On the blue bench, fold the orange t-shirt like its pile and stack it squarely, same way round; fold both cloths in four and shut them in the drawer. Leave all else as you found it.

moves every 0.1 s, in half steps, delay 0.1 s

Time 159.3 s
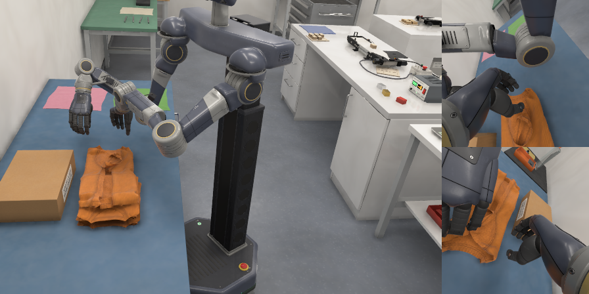C531 R386699600500600500506500400037t515521624i521573625m504572625r487573622l472575609e439694636 L423700605501600500539500408036t515479625i521427626m504427625r487427622l472425609e476657518

R505516515494500500500t500501500i500499500l500499500 L500516517496502499500i500501500r500501500l501500500
R505528527492502500500 L498528528491504497500
R505540532489502500500r500499500 L496538535489504497500t500499500m500501500l500501500
R505546530487502502500t501505500i500497500m500499500 L498542531489504497500r500501500
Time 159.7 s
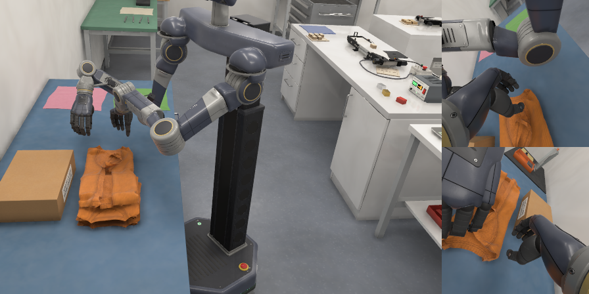C531 R386704604500600495505495400036t515522624i521572625m504572625r487573622l472575609e445696638 L422705610503600495537495407036t515479625i521428626m504427625r487427622l473425609e472657525

R505548524489502500500t500501500i500499500m499500500l501499500 L498544523489504497500t500498500i500501500
R504548513490502499500m500499500 L497546514491504497500t500499500m500501500l500501500e488502533
R503548506492502500500m500499500 L500548508493506499500e492504526
R503550503494500500500 L501550504493506499500
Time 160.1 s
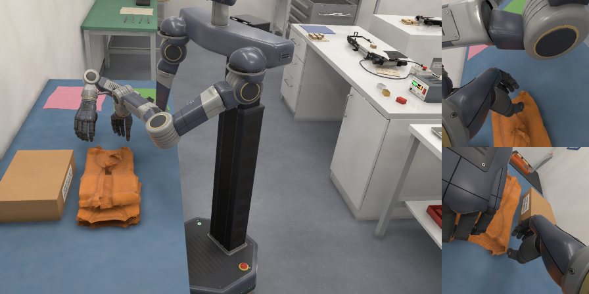C531 R386715608500599486504486401033t515523624i521571625m504572625r487572622l473574609e451698639 L421715614505599487534486407033t515477625i521429626m504429625r487428622l472426609e469657533

R503550503496500501500 L501550504496504499500
R501540501496500501500 L501540501497502500500
R503526500 L503528500
R503512500 L501512499
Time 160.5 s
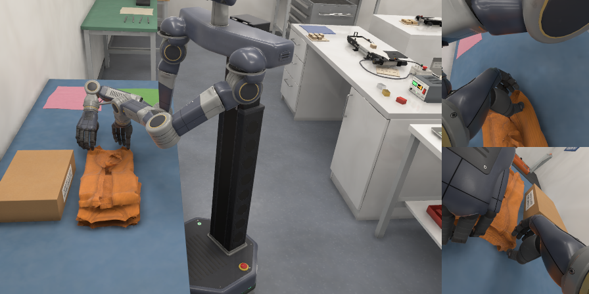C531 R386725609500598482504483402033t515523624i521571625m504571625r487572622l473574609e454699639 L421725615506598483531483406033t515477625i521429626m504429625r487428622l472426609e470661536

L503502500500502500500
hold
L503498500
hold
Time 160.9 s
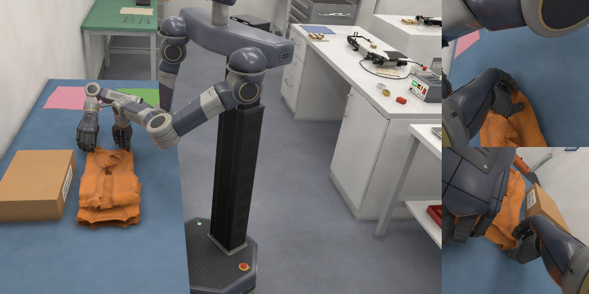C531 R386726609500598483504483402033t515523624i521571625m504571625r487572622l473574609e455699639 L421726615505598483530482406033t515477625i521429626m504429625r487428622l472426609e470661537

R501500499 L501502499
R501502499 L503506497
R501502499 L504506499
R503502500 L504506499
R503504500 L503506500
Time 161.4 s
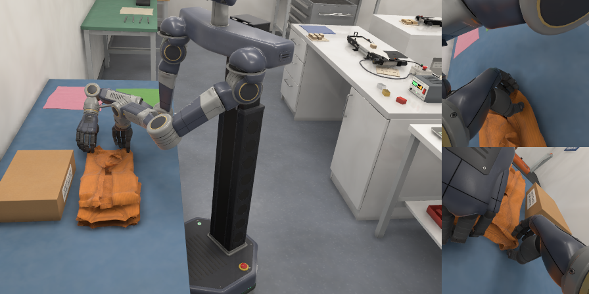C531 R386727608500598483504483402033t515523624i521571625m504571625r487572622l473574609e455699639 L421727614505598483530483406033t515477625i521429626m504429625r487428622l472426609e470662537

R503504500 L503508497
R501502499 L503508497
Rt500502500i500497500m500497500r500497500l500497500 Lt500499500r500504500l500504500
R501504499t501510498i500494499r500494500l500494500 Lt501490498i500504499m500501500r500507500l500507500
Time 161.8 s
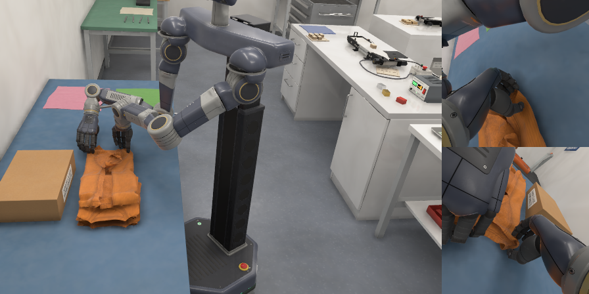C531 R386728609500598483504483402033t515523624i521571625m504571625r487572622l473574609e455699639 L421728615505599484530483406032t515477625i521430625m504430625r487428622l472426609e470662537

Rt502521494i499489497m500495498r500494500 Lt501481495i500509498m500504499
R503502497t502527492i499487496m500494498r500495500l500495500 Lt502476493i500513497m500506499
Rt501515496i500492498r500496500l500496500 Lt501485495i500509498r500502500l500502500
R503500500t500501500i500498500m500498500r500496500 Lt500497500i500503500r500503500l500503500
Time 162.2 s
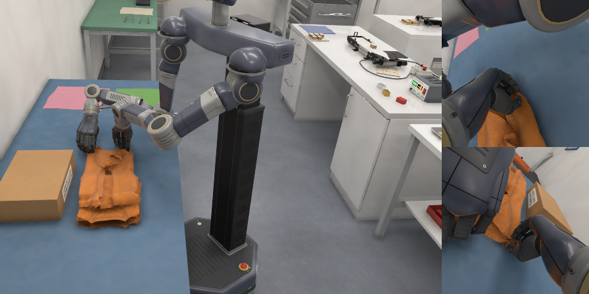C531 R386728608500598483504483402004t516544619i520560623m504565623r487565622l473567609e455699639 L421728614505599484530483406004t516457619i521440623m504436623r487435622l472433609e470662537

Rt500495502i500499501r500496500l500496500 Lt499506503i500499501m500500501r500504500l500504500
R503502500t499493503i500500501m500500501 L504502499t499508503i500498501r500504500
Rt499493503i500501501m500500501r500498500 L503504497t499507503m500499502r500503500l501503500
Rt500494502i500502501r500498500l500498500 Lt500506502i500498501r500502500
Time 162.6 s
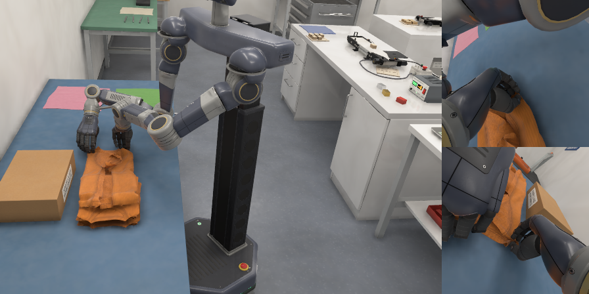C531 R386729608500598483504483402009t516538622i521560624m504564624r487561622l473563609e455699639 L421729614505599484530483406006t516461621i521441624m504438623r487439622l472437609e470662537

R501502499l500498500 Lt500505502
Rr500498500 Lr500501500l500502500
Rt500496502m500500501 L501506499r500501500
Lt500502501i500498501
R503504500 Lr500501500
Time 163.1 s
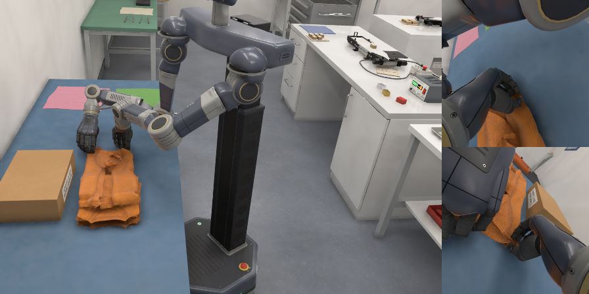C531 R386729608500598483504483402012t516536623i521561625m504564625r487558622l472561609e455699639 L421729614505599484530483406010t516466623i521441624m504439623r487441622l473440610e470662537

R503504500t499495501i500502500r500502500l500502500 Lt500503501i500496502m500497502r500499500l500498500
Rt499493501i500503500m500501500r500505500l500505500 L503504497t500504500i500495501m500496502r500495500l500495500
R503502500t499492501i500504500m500502500r500507500l500507500 Lt500505500i500494501m500495502r500493500l500493500
Rt499492502 Li500493501r500494500l500494500
